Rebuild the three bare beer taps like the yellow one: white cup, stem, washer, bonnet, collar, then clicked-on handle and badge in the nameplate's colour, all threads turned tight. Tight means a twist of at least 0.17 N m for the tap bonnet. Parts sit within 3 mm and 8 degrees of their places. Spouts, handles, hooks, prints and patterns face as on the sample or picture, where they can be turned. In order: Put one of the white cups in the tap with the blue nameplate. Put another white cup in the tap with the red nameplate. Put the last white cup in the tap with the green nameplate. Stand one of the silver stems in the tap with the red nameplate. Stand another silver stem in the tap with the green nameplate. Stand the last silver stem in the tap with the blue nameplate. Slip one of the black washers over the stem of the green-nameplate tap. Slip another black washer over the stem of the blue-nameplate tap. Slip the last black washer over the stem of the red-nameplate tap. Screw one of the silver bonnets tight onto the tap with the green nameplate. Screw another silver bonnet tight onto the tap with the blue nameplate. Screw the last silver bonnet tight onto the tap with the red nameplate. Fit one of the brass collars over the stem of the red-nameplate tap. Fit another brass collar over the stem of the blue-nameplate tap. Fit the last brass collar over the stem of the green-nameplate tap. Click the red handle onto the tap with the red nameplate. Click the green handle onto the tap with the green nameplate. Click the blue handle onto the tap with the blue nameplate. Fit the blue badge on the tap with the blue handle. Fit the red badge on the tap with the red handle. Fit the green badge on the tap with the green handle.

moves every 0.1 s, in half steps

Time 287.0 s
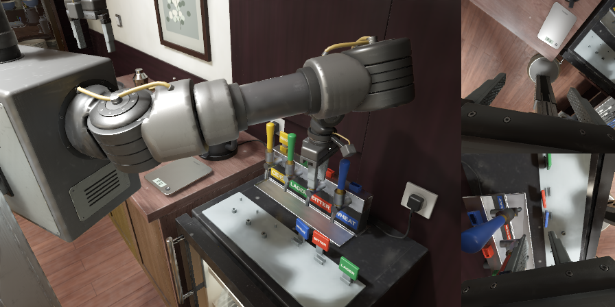C532 R551639427501600500427500432037e554544372 L404555483500600500586500449110e342466455

R464612491502540501500e503566515
R472606493502532501500e502560517
R482586494500520500500e498550520
R492560498500510500500e497536512
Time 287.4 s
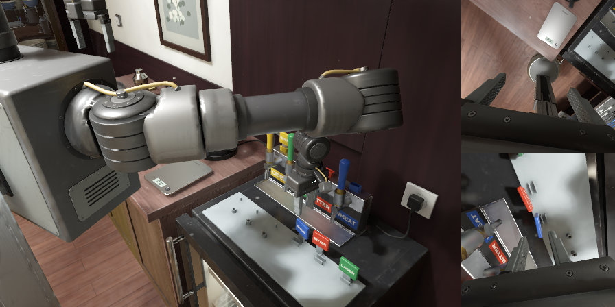C532 R545661425500600500413500451037e554557375 L404555483500600500586500449110e342466455

R498532499e499520506
Re500506500
hold
hold
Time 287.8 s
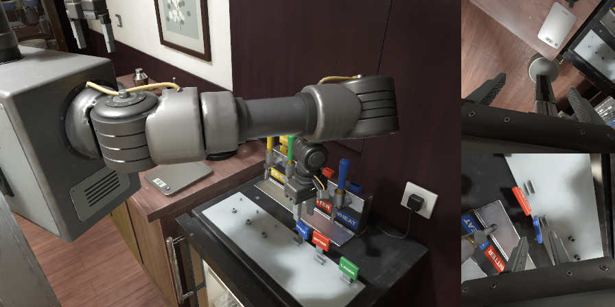C532 R545665425500600500412500452037e554559376 L404555483500600500586500449110e342467455

R499518502500504500491
R499540502500506500500
R500546500
R502538501
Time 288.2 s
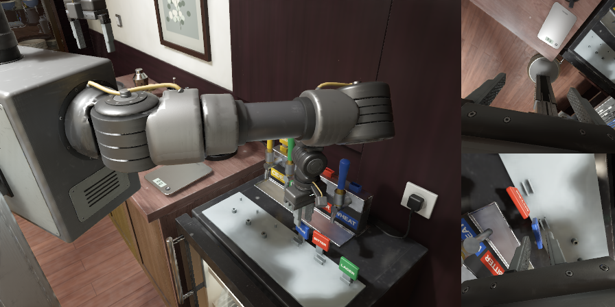C532 R545671425500600500411500455028e553563378 L404555483500600500586500449110e342467455

R500528500
R498518499
hold
R500502500
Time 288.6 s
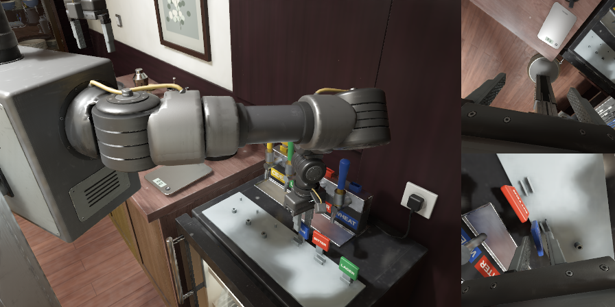C532 R545676425500600500411500454028e553566379 L404555483500600500586500449110e342467455

hold
R500500500
R500500500500500500479
hold
hold
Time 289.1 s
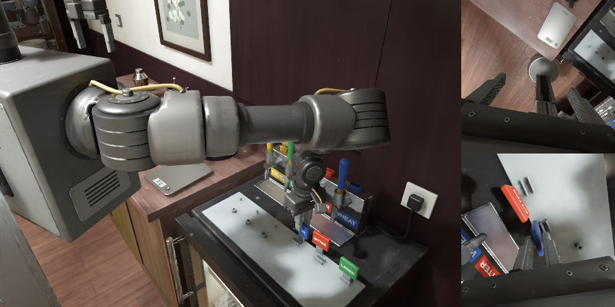C532 R545676425500600500411500454011e553566379 L404555483500600500586500449110e342467455

hold
R500496500
R500478500
R500454500500500500497
